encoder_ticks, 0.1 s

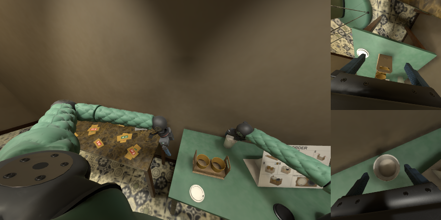R joints 60 39 -81 93 -139 65 61, 881 -182 152, 47 1 -88, 0 -100 -1, 99. L joints 55 66 -81 134 65 -64 -7, 523 206 234, 9 -32 -94, 96 27 0, 110. Torso joints 924. Base. Camera 140 42 874, 69 36 -63, 47 -89 0
2725,2497,1131,3104,470,2786,2740,99,2671,2795,1126,3570,2789,1325,1973,110,924,0,0,2048

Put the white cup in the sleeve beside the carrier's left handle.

2718,2482,1129,3071,468,2769,2729,99,2671,2795,1126,3570,2790,1325,1973,110,924,0,0,2048
